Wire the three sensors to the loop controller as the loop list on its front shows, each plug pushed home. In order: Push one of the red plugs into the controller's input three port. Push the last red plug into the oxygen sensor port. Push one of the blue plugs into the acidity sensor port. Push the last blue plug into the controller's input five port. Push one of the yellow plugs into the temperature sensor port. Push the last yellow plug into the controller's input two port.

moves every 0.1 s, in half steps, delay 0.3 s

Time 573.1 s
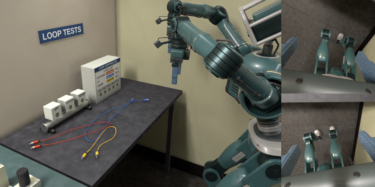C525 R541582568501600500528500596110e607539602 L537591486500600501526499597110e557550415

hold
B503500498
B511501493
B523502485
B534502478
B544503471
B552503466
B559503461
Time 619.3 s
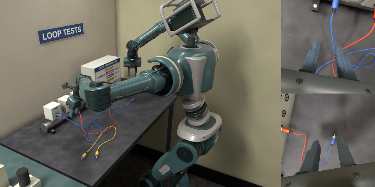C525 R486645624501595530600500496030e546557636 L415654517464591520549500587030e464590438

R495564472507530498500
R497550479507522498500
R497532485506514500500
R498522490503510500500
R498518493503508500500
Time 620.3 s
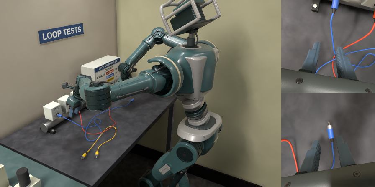C525 R484669614516591538592500460030e527575626 L415654517464591520549500587030e464590438

hold
hold
R508520512500500500491e504516511
R514538523e509540526
R514546523e510548528
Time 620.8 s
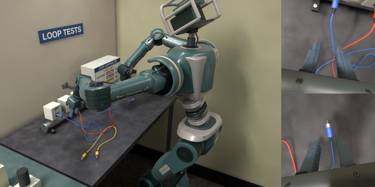C525 R484670613517591538591500459030e527575625 L415654517464591520549500587030e464590438

R507544517502500501500e507548519
R503536508e502538510
R502528501e497524500
R500516500e497510497
Re498504499
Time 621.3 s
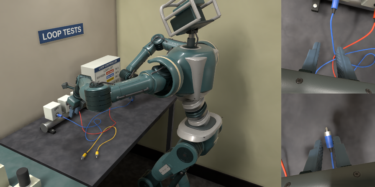C525 R487680618517591539591500459021e529586631 L415654517464591520549500587030e464590438

hold
R500498500500500500479
hold
R500500500
hold
hold
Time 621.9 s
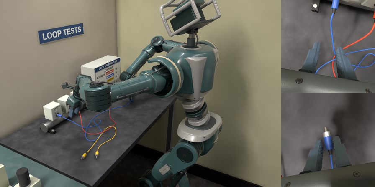C525 R487682618517591539591501459014e528587630 L415654517464591520549500587030e464590438

hold
R498488506500492500500
R495476515500480500500
R492476522500472500500
R489484525500466500500
R488488526500464500500
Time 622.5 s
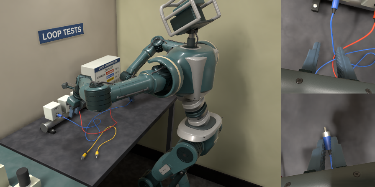C525 R487681619515591540593501463012e529585631 L415654517464591520549500587030e464590438

R489490525500462500500e525496527
R489490525497462500500e529502531
R491492526500464500500e527498526
R489490525500464500500
R487490524500464500500
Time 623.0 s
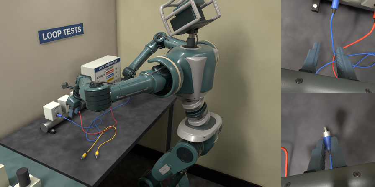C525 R484677626502591542600500495012e535583637 L415654517464591520549500587030e464590438

R489492525500462500500
R489492525500462500500e533506529
R489492525499464502500e536514531
R490492523499464502500e530504523
R487492524500462500500
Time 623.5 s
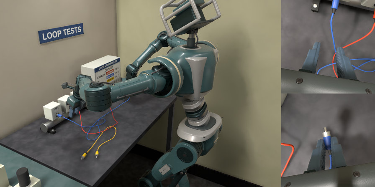C525 R481674633488591540596500530012e542581643 L415654517464591520549500587030e464590438

R487490524500462500500
R486492525500464500500
R486492525500464500500e530504518
R486492525500464500500e533516520
R483494525500462500500
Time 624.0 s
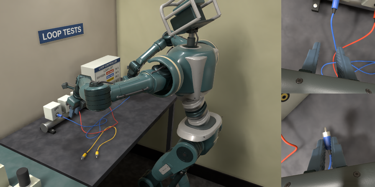C525 R478672639475591532580500561012e550581649 L415654517464591520549500587030e464590438

R478494528500462500500
R474496530500466500500
R468502528500478500500
R463506524502490501500
R475504513502496501500
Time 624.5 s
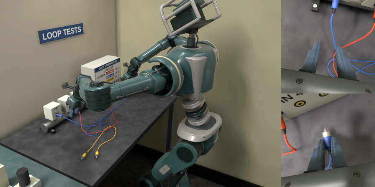C525 R473671646466592522554500584012e556584652 L415654517464591520549500587030e464590438

R492502503500498500500
R500500500
hold
R500500503
R500500518
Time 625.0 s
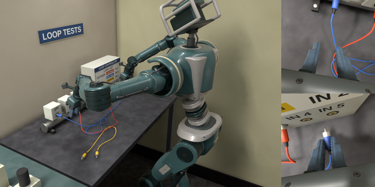C525 R468672651465592519547500588012e553586651 L415654517464591520549500587030e464590438

R500502534502500501500
R495502530
R491500519
R491498508
R495500503
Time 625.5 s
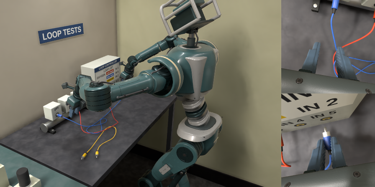C525 R467672656464591519548500588012e554587651 L416654517464591520549500587030e464590438

R497500503
R499500502
hold
hold
R498500499
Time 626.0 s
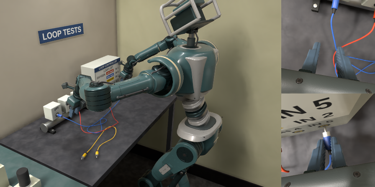C525 R466672657464591519547500588012e553588651 L415654517464591520549500587030e464590438

R497500500
R495500503
R492500503
R490500505
R485498508
R481498510502498504500
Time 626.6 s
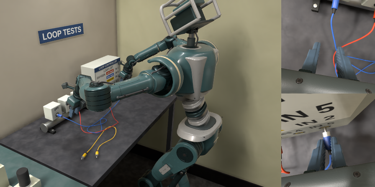C525 R465672657465592519548500588012e552588650 L416654517464591520549500587030e464590438

R478496513
R474496515503500508500
R469494518
R465494520506500511500
R460492521505500512500
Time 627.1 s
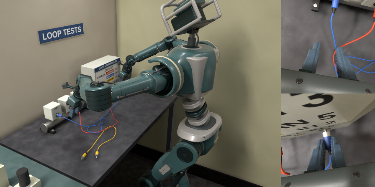C525 R464672658465592519547500588012e551589650 L416653517464591520549500587030e464590438

hold
R466492518505500512500
hold
hold
R475494513505500510500
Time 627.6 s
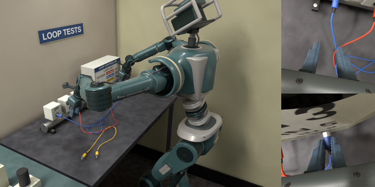C525 R463672658465592519547500588012e550590649 L416653516464591520549500587030e464590438

R486496507502500507500
R495498503502500504500
R501498498500498503500
R503500497
hold
R503500497500500500500
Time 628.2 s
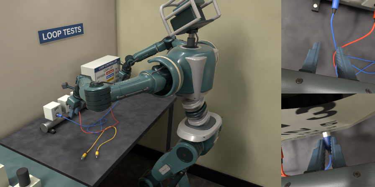C525 R463672658465592519547500588012e551589650 L415654517464591520549500587030e464590438

hold
R503498497500500500518
hold
hold
hold
R501498498
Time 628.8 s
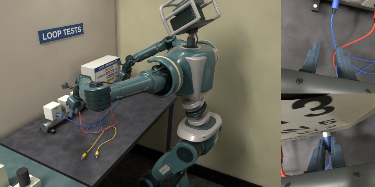C525 R464672658464591519547500588021e551589650 L415654517464591520549500587030e464590438

R509480492500502500500 L502502494500494500500
R520458483500506500500 L505504491500488500500
R531450461500516500500e516450503 L505504488500486500500
R537454442500526500500 L505504488500486500500
R538462432498532499500 L506504487500486500500
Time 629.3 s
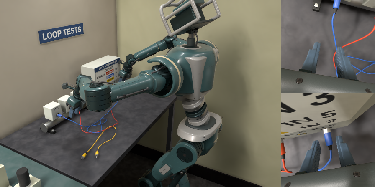C525 R466667656465591520549500587030e554585651 L416654516463591518545500589030e464590438

R536470434498534499500 L505506485500484500500
R531474437498534499500 L507508480500476500500
R529476443501532498500 L512510474500468500500
R522482456500524500500 L513510469500462500500
R513488469498516499500 L513510469500462500500
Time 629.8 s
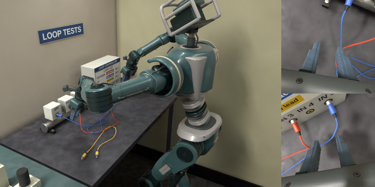C525 R475657639471591529571500570030e554574649 L417656512461591512530500596030e465591436

R507496485498508499500 L513512469500462500500
L515512468500462500500
L515512468500462500500
L513512469500462500500
L513512469500462500500
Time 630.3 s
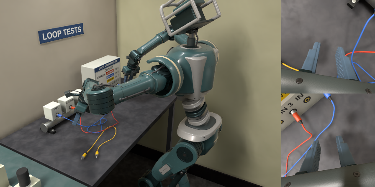C525 R478654632475591533580500560030e552572647 L421659503459591498494500600030e466592435

R500500500 L516512469500464500500
L516510469500464500500
L516512469500462500500
L516512469500462500500
L516512469500462500500
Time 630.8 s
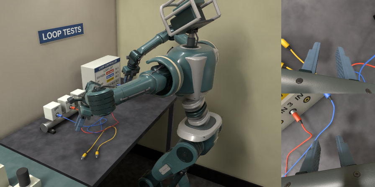C525 R478654632476591532580500560030e552572647 L426662494462591482457500590030e467593434

L516512469500462500500
L516512469500462500500
L518510470500464500500
L518510470498464499500
L518512470498462499500
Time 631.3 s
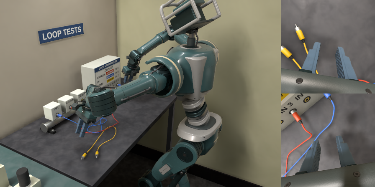C525 R478654632475591532580500560030e552572647 L430665486470591471430499572030e468593434

L516512472499462502500
L515510473499468502500
L514508478500474500500
L509506484500480500500
L505504491500486500500
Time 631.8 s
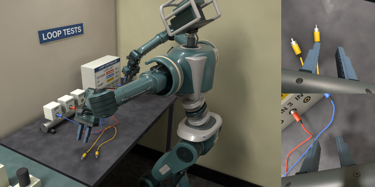C525 R478654632476591532580500560030e552572647 L434668478481590462410500544030e469594433

L502502494500490500500
L504502493500492500500
L504502493500492500500
L505502494500492500500
L505504494500490500500
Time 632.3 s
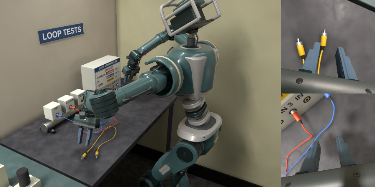C525 R478654632476591532580500560030e552572647 L436669475486591460405499532030e470594432

L505504494500490500500
hold
L501500498
hold
hold
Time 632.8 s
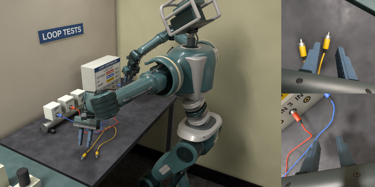C525 R478654632476591532580500560030e552572647 L437670474489591459403499524030e470594432

L498520493501500498491
L498540487
L498546487
L498542493
L500534497
L500524500
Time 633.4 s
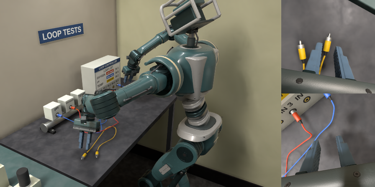C525 R478654632476591532580500560030e552572647 L437675472490591459403500524021e470594432

L500514500
hold
hold
L500500500500500500479
hold
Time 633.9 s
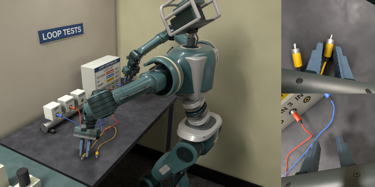C525 R478654632476591532580500560030e552572647 L437682471490591459403500524021e468595434

hold
hold
hold
hold
L498486517500510500500
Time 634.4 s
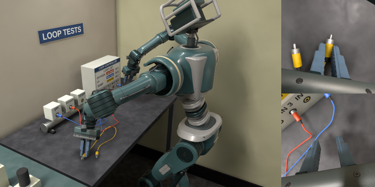C525 R478654632475591532580500560030e552572647 L437682471490591459403500524012e468595434

L497472534500520500500
L495472551500530500500
L496480563501536498500
L496484568501538498500
L495486570500538500500
L495488570500538500500
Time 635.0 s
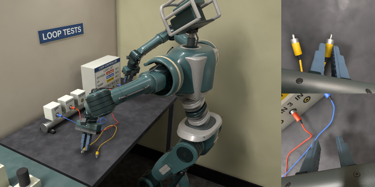C525 R478654632476591532580500560030e552572647 L436677481482591463410500544012e464594437

L496488568501538498500
L496488568503538500500
L495486570502538501500e472492539
L495486570500538500500e472490545
L497486571501538498500e473490543
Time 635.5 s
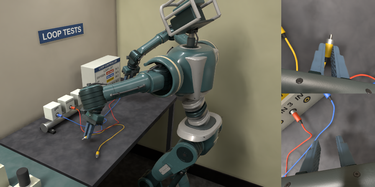C525 R478654632476591532580500560030e552572647 L435673500470591472431500573012e456594447

L498488570501538498500
L498488570500538500500
L498488570500538500500
L498486570501538498500
L498486570501538498500
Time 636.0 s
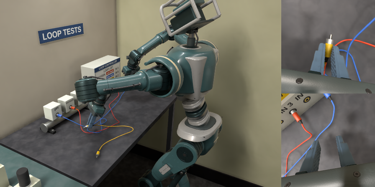C525 R478654632476591532580500560030e552572647 L434670519463591484461500592012e449592459

L498486570500538500500
L497488571500538500500
L498488570500538500500
L499486571501538498500
L499486571501538498500e492484540
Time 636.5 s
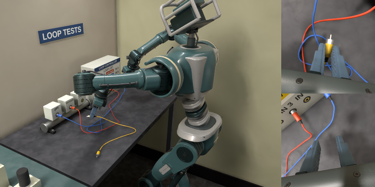C525 R478654632476591532580500560030e552572647 L433666539460592498496500600012e445590470

L498488570500538500500
L497488571500538500500
L490490573501536498500
L478494571503532500500
L468502555500522500500
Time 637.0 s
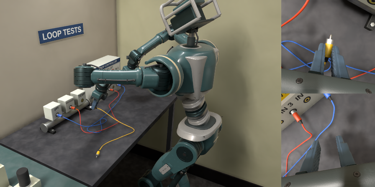C525 R478654632475591532580500560030e552571647 L433663558463592512532500595012e443587482

L464506535500510500500
L476506519
hold
hold
hold
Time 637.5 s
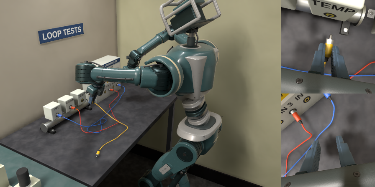C525 R478654632476591532580500560030e552571647 L426663571466592519548500588012e443588490

L486496498
L473494498499502502500
L472496499
L479498503
L488500505
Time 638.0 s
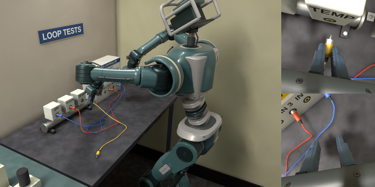C525 R478654632475591532580500560030e552571647 L423663571466592519548500588012e443588490

L493500505
hold
hold
hold
L497500500
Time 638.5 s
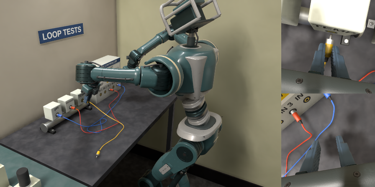C525 R478654632476591532580500560030e552571647 L419662571466592519548500587012e443588491

hold
L496500502
L492500503
L489500506
L488500508
L485498508503500503500
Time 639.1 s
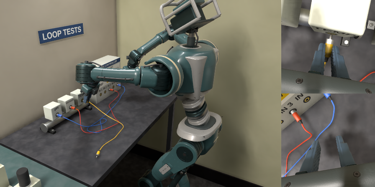C525 R478654632475591532580500560030e552571647 L418662572466592519549500587012e443588491

L481496510
L478494513503500505500
L478494513503500508500
L474492515505500510500
L470492516506500508500
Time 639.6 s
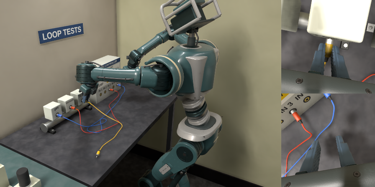C525 R478654632475591532580500560030e552571647 L416663573466592519548500588012e443588492

L467492516
hold
hold
L477494512505502507500
L486494507505502504500
L496496502503502503500
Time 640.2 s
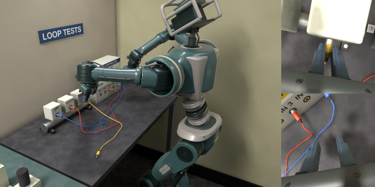C525 R479653632475591533580500560030e552571647 L416663573466592518548500588012e443589493

L504498498502500501500
L504498498500500500500
hold
hold
L504498498500500500518
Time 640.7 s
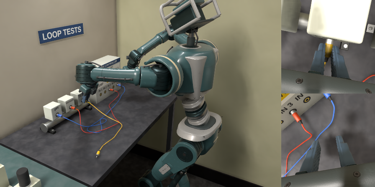C525 R478654632476591532580500560030e552571647 L416663573466592519548500588012e442589492

hold
hold
hold
R500498500 L501498498
R502484504500502500500 L512480486500496500500
